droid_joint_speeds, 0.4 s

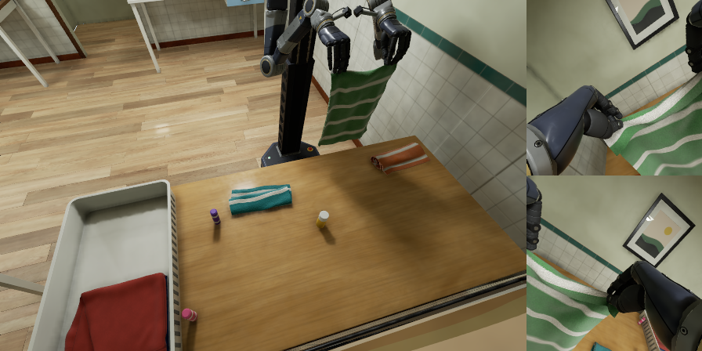R joints 14 18 -42 132 -16 -82 26, 472 -89 1304, 51 8 -85, 86 1 52, 0, tips 15 39 125, 21 53 126, 3 52 127, -13 47 122, -28 49 110. L joints 35 28 -67 132 -11 -85 40, 472 95 1302, 51 -9 -85, -86 0 -51, 0, tips 17 -36 125, 22 -52 126, 4 -50 126, -12 -47 122, -28 -49 109. Torso joints 840. Base. Camera 1150 -545 1733, -58 15 -80, 26 97 -1

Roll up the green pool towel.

[0.00, 0.00, 0.00, 0.00, -0.01, 0.00, 0.00, 0.99, 0.000, 0.000, 0.000, 0.000, 0.000, 0.000, 0.000, 0.000, 0.000, 0.000, 0.000, 0.000, 0.000, 0.000, 0.000, 0.01, 0.00, 0.00, 0.00, 0.00, 0.00, 0.00, 1.00, 0.000, 0.000, 0.000, 0.000, 0.000, 0.000, 0.000, 0.000, 0.000, 0.000, 0.000, 0.000, 0.000, 0.000, 0.000, 0.000, -0.004, 0.029, -0.018]
